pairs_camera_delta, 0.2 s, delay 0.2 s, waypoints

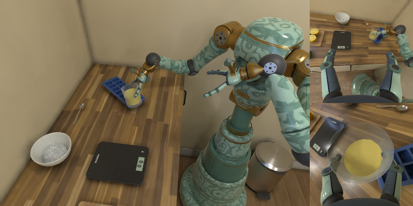R -104 -52 977, -55 83 11, -47 -41 78, 69, tips 0 -41 98, 0 39 98. L 162 -60 645, -80 19 57, 25 -75 61, 83, tips 0 50 96, 0 -49 97. Camera 757, 0 -73 -68

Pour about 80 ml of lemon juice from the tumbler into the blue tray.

R: position x=-24 y=-46 z=+61 rotation rx=-13.4 ry=+13.6 rz=-2.6 grip=-15 thumb thumb_x=+0 thumb_y=+39 thumb_z=-7 index index_x=+0 index_y=-54 index_z=-22 | L: position x=+0 y=+0 z=+0 rotation rx=+0.0 ry=-0.1 rz=+0.0
